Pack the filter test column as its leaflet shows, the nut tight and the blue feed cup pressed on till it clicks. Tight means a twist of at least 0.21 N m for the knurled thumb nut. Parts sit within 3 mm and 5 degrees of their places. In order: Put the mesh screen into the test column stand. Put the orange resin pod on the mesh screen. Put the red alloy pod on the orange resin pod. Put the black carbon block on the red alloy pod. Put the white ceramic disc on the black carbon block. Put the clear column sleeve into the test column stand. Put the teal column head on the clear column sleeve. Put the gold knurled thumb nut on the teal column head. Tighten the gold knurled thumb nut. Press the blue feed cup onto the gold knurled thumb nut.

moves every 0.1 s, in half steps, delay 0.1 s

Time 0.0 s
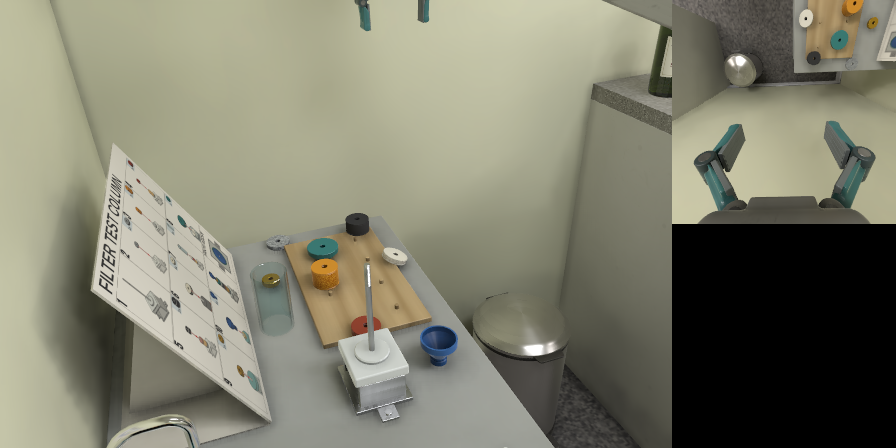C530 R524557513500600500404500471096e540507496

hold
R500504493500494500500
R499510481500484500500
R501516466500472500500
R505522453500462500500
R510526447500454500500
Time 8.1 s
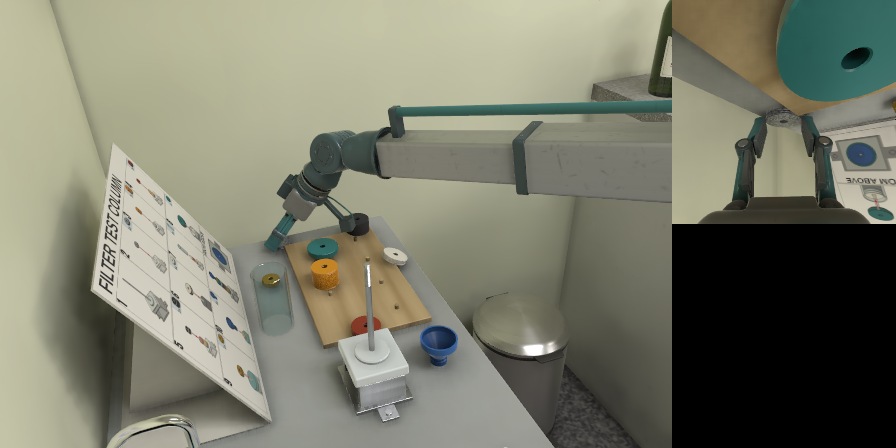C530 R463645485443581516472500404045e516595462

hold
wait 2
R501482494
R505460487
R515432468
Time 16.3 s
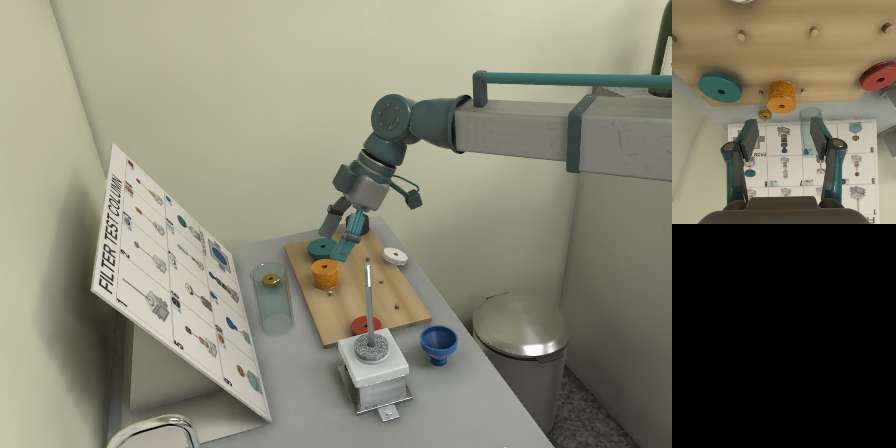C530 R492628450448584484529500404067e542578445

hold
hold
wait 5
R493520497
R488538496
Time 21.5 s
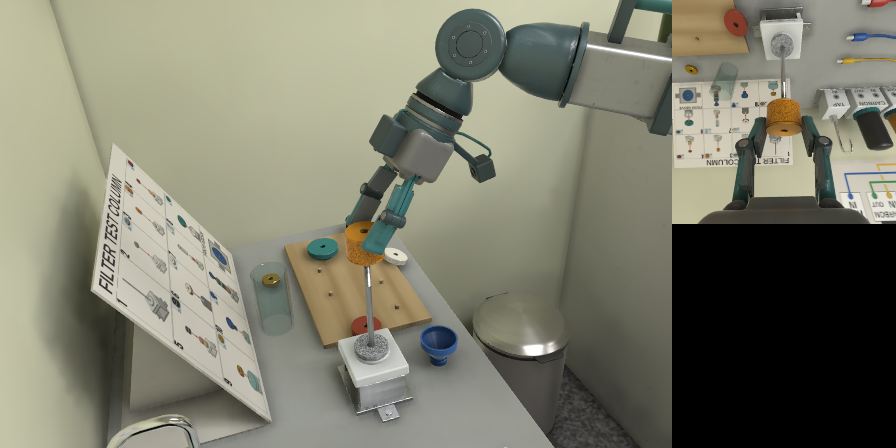C530 R506589392448584484529500404045e559545393

R502522499
R500520500
R500514500
R500508500
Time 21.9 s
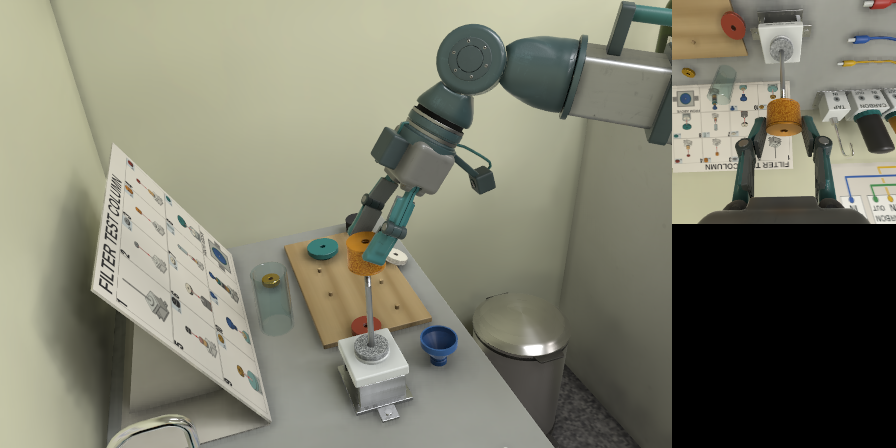C530 R506592392448584484528499404045e559548393

hold
hold
hold
R500524500
R500550500
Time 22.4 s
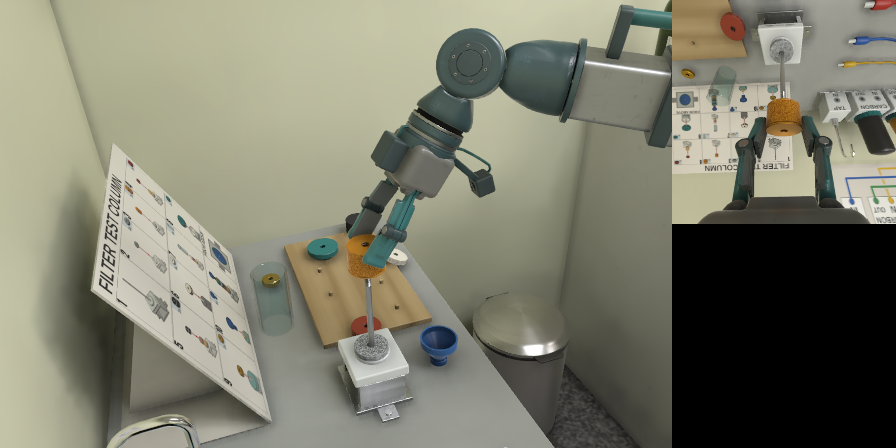C530 R506593392448584484528499404045e559549393

R500574500
R500586500
R500592500
R500600500
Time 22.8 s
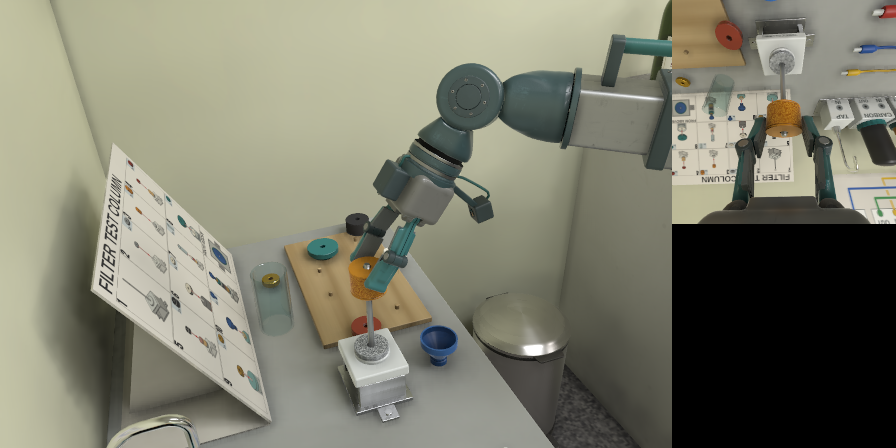C530 R506605392447583484529499404045e559559393

R500594500
R501586502
R500570500
R500550500
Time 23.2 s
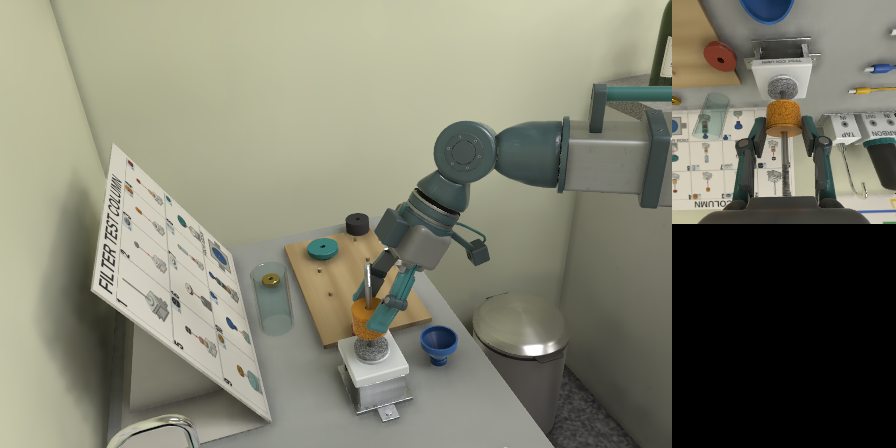C530 R506620392447584484529499404045e559571393

R502526499
R500514500500500500522
R500504500
hold
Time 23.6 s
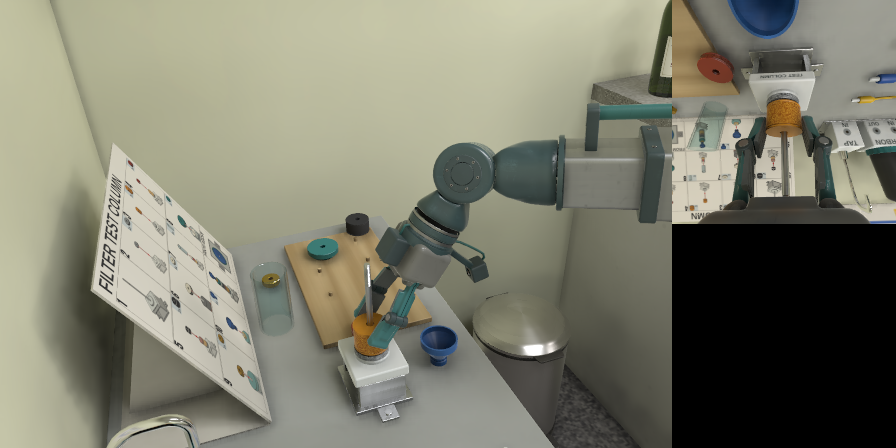C530 R506624392447583484529499404045e559574393

hold
hold
hold
hold
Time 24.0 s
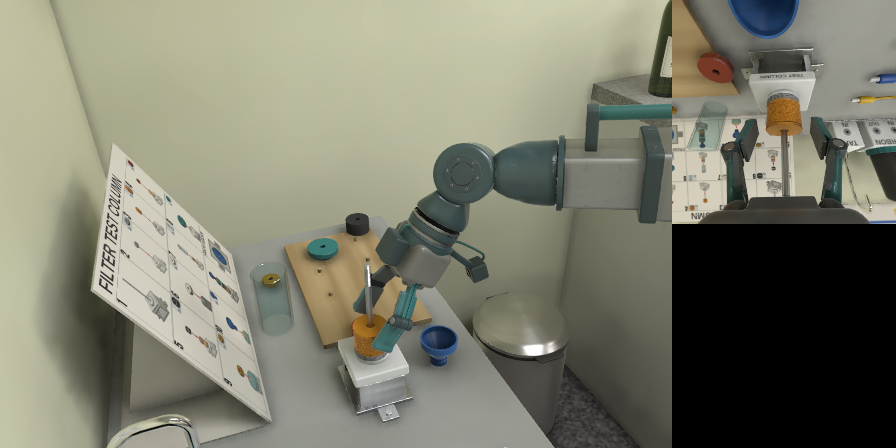C530 R506623392447583484529499404067e559574393

hold
R516484513503490498500
R531468528504480495496
R536464558504470492500
R530474581506464491494
R509500603506458491500
